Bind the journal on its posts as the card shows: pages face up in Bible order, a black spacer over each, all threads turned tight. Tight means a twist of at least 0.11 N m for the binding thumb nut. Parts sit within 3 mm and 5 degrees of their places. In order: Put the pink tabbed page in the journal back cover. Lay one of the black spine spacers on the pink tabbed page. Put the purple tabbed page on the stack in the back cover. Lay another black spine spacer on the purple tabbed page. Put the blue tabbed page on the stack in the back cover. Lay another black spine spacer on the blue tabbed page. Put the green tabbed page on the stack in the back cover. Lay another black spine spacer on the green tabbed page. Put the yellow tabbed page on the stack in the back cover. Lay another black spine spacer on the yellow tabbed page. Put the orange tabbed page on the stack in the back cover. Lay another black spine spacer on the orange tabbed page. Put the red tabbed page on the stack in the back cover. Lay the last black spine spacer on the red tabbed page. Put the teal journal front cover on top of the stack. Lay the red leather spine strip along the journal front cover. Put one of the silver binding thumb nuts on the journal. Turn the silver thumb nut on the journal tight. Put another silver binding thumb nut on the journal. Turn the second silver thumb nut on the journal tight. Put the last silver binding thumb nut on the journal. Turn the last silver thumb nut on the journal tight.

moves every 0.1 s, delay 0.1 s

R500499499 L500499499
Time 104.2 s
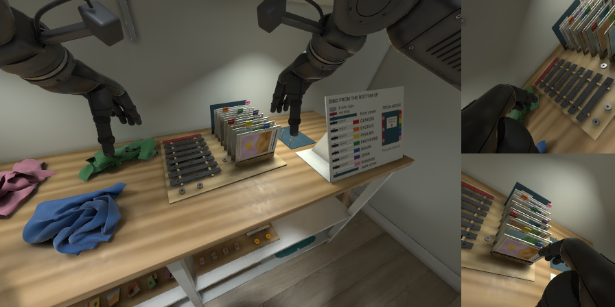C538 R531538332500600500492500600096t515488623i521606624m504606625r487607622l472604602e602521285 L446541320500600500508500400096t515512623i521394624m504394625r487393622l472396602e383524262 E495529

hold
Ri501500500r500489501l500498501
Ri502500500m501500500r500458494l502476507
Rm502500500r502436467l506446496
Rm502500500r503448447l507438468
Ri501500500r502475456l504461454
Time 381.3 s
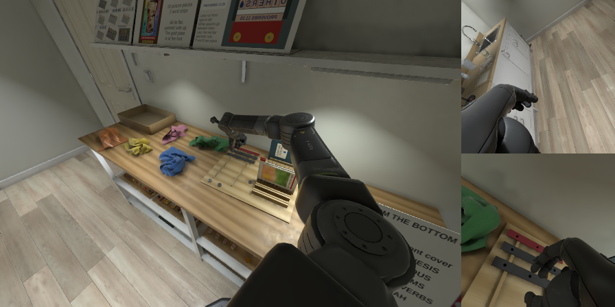C538 R509632426495600497556505583028t515526624i523568625m507568625r490540566l479539560e551562351 L381570216500600500596500471096t515512623i521394624m504394625r487393622l472396602e397554137 E457539

R512528507502494497500
R504522503502497499500
R501514501
R500506500
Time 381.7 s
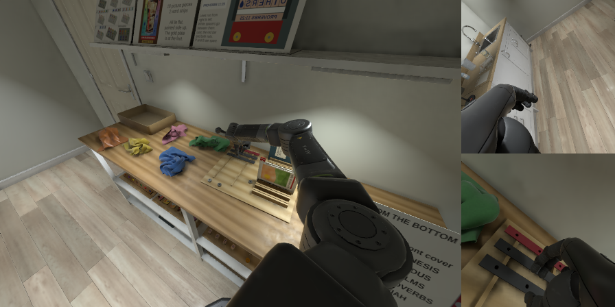C538 R514642429500600500549501587028t515526624i523568625m507568625r490540566l479539560e550566351 L381570216500600500596500471096t515512623i521394624m504394625r487393622l472396602e397554137 E457539

R500501499
hold
hold
hold
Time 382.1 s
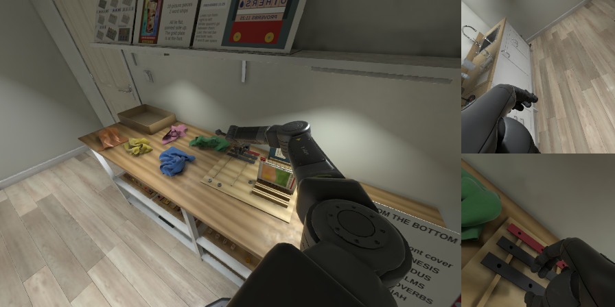C538 R514644429500600500549500587028t515526624i523568625m507568625r490540566l479539560e550567351 L381570216500600500596500471096t515512623i521394624m504394625r487393622l472396602e397554137 E457539

R502505500
R504510499
R504512499
R504510499500500499500
R501506498
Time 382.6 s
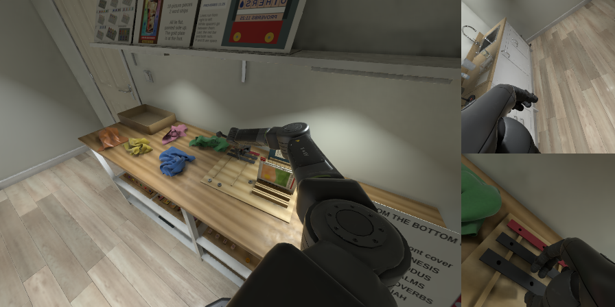C538 R515647429500600500549500587028t515526624i523568625m507568625r490540566l479539560e550568351 L381570216500600500596500471096t515512623i521394624m504394625r487393622l472396602e397554137 E457539

R499502497
R498499496
R498499496
hold
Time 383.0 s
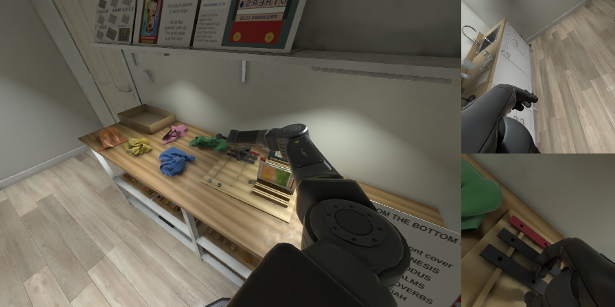C538 R515649428501600500549500587028t515526624i523568625m507568625r490540566l479539560e550569351 L381570216500600500596500471096t515512623i521394624m504394625r487393622l472396602e397554137 E457539

hold
R500500500
R501501501
R501502501
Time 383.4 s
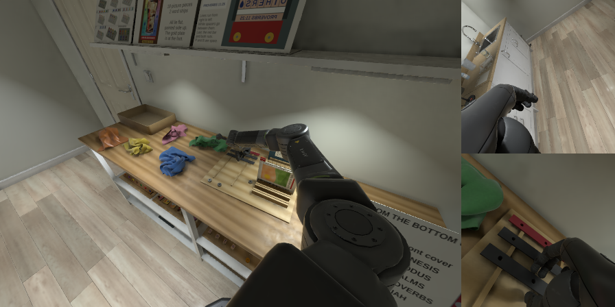C538 R515649427501600500549500587028t515526624i523568625m507568625r490540566l479539560e550569351 L381570216500600500596500471096t515512623i521394624m504394625r487393622l472396602e397554137 E457539

R501502501
hold
R500500500
hold
Rt500504500i500496500m500496500
hold
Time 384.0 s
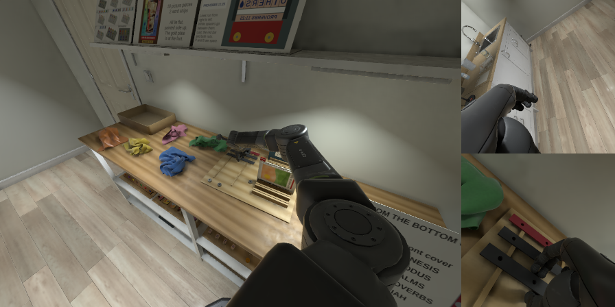C538 R515650428500600500549500587028t515526624i523568625m507568625r490540566l479539560e550570350 L381570216500600500596500471096t515512623i521394624m504394625r487393622l472396602e397554137 E457539

Ri500496500m500496500
Rt500503500i500496500m500496500
Rt500498500i500496500m500496500
Rt500499500i500501500m500501500
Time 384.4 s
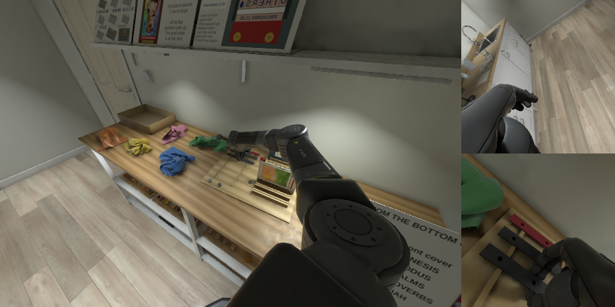C538 R515650428501600500549500587020t515529624i524564625m507564625r490540566l479539560e550570351 L381570216500600500596500471096t515512623i521394624m504394625r487393622l472396602e397554137 E457539

Rt500505499i500500499m500500499r500500499l500500499
Rt501511498i499497499m500499499r500500497l501500497
Rt501512497i499495498m499495498
Rt501509498i499494499r500500497l501501497
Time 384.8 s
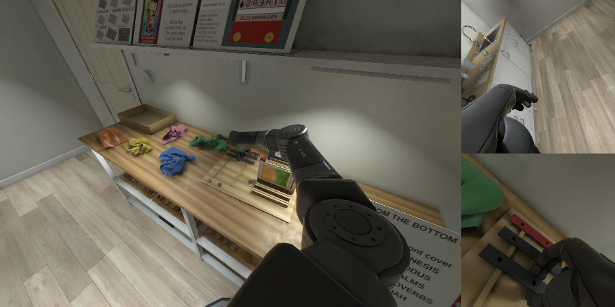C538 R515650428501600500549500587019t515530624i524564625m507564625r490540565l479539559e550570351 L381570216500600500596500471096t515512623i521394624m504394625r487393622l472396602e397554137 E457539

Rm499494498r500500497l501501497
Rm500494498r500500497
Rt500509497r500500497l500500498
Rr500500497l500500498
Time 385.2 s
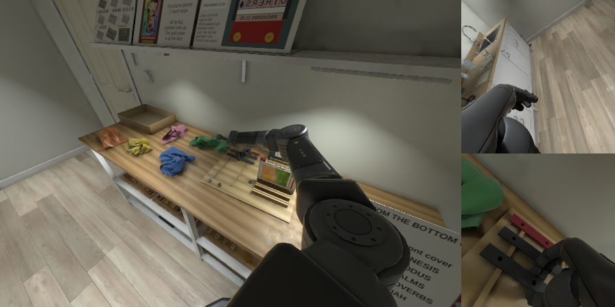C538 R515650428501600500549500587018t515530624i523563625m506563625r490540561l479540555e550570351 L381570216500600500596500471096t515512623i521394624m504394625r487393622l472396602e397554137 E457539

hold
Rm500496499r500501498l500501498
hold
Re504508498
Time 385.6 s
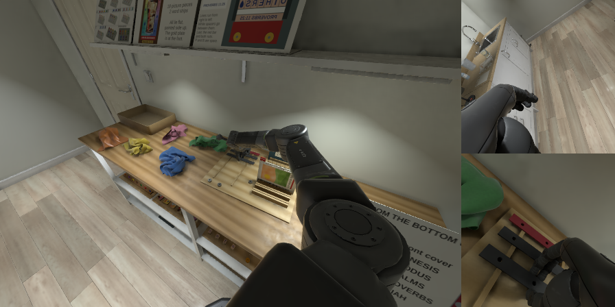C538 R515650428501600500549500587018t515530624i523563625m506563625r491540558l479540553e550570350 L381570216500600500596500471096t515512623i521394624m504394625r487393622l472396602e397554137 E457539

Rt501510498m500495498r499501499l500501499e505514497
Re505516496
Re504514496
Rr500501499e503516496
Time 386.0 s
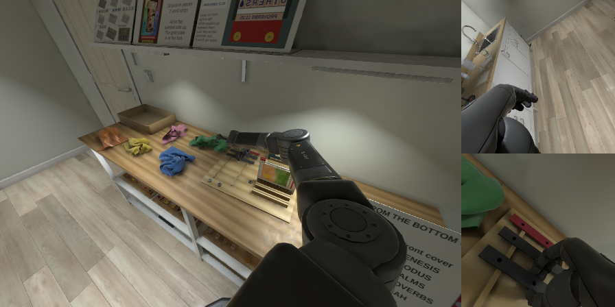C538 R515650428501600500549500587018t515530624i523563625m507563625r490541557l478541551e551574350 L381570216500600500596500471096t515512623i521394624m504394625r487393622l472396602e397554137 E457539

Re503515496
Re502515495
Re501515495
Re500515495
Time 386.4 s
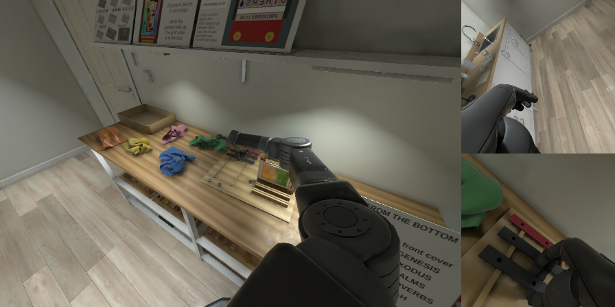C538 R515650428500600500549500587018t515530624i523563625m507563625r490542556l478542551e552580348 L381570216500600500596500471096t515512623i521394624m504394625r487393622l472396602e397554137 E457539

Re499516495
Re499516494
hold
Re499507497
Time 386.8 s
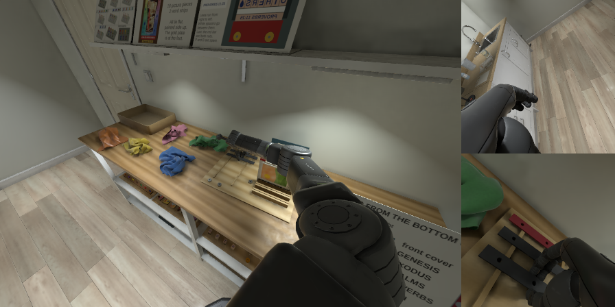C538 R515650428501600500549500587018t515530624i523563625m507563625r490542556l478542551e552586346 L381570216500600500596500471096t515512623i521394624m504394625r487393622l472396602e397554137 E457539

hold
hold
hold
R500493500
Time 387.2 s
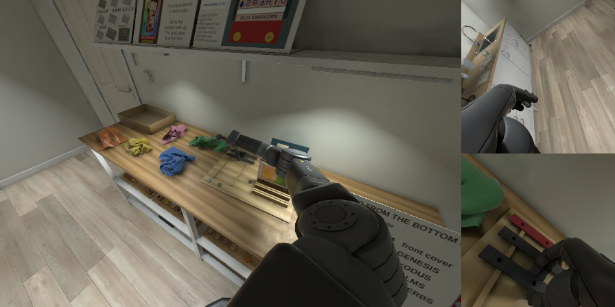C538 R515650428501600500549500587018t515530624i523563625m507563625r490542556l478542551e552588345 L381570216500600500596500471096t515512623i521394624m504394625r487393622l472396602e397554137 E457539

R500484499500499500500
R500469497500497499500
R499457493499495498500
R499448489499491497500
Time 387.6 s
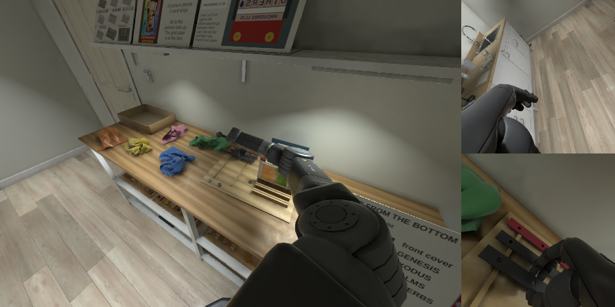C538 R515644427501600500547499588018t515530624i523563625m507563625r490542556l478542551e554586345 L381570216500600500596500471096t515512623i521394624m504394625r487393622l472396602e397554137 E457539

R499445486499488496500
R501444482500486495500
R504445479500485495500
R510449474499483496500
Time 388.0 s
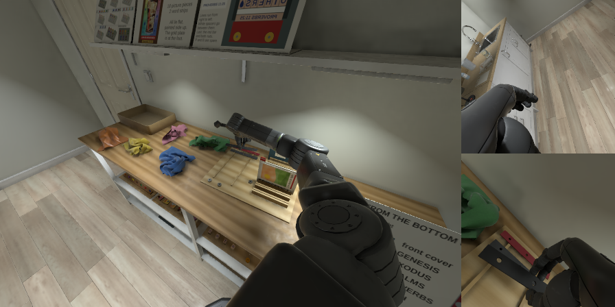C538 R515623422506600500534497594018t515530624i523563625m507563625r490542556l478542551e563578345 L381570216500600500596500471096t515512623i521394624m504394625r487393622l472396602e397554137 E457539

R516453470499482496500
R524460466499481497500
R531467464499481498500
R537474462499482499500
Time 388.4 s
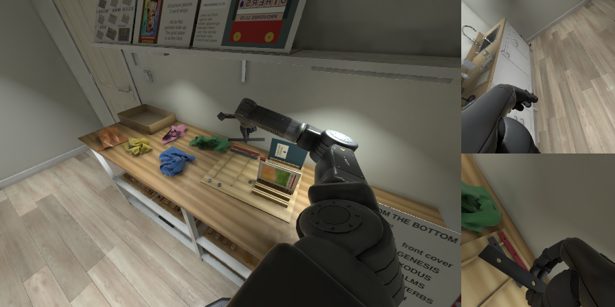C538 R521604411512599503510496599018t515530624i523563625m507563625r490542556l478542551e578568341 L381570216500600500596500471096t515512623i521394624m504394625r487393622l472396602e397554137 E457539

R540480461499482500500
R542486461499483500500e549445446
R543491461499484501500e542449439
R544496462498485502500e535456435
